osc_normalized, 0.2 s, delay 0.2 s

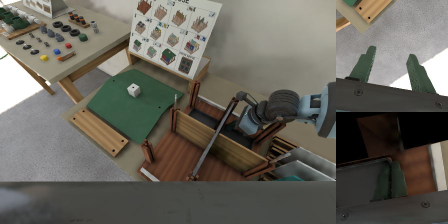R 457 -255 804, 21 29 -93, 82 -58 0, 2. L 424 410 1103, -1 1 -100, -100 -2 1, 50. Base. Head 0 56. Camera 180 0 1312, 57 0 -82, 0 -100 0

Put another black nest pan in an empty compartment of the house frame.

[0.000, 0.000, 0.000, 0.000, 0.000, 0.000, 0.58, 0.000, 0.000, 0.000, 0.000, 0.000, 0.000, 0.09, 0.000, 0.000, 0.000, 0.000, 0.000]
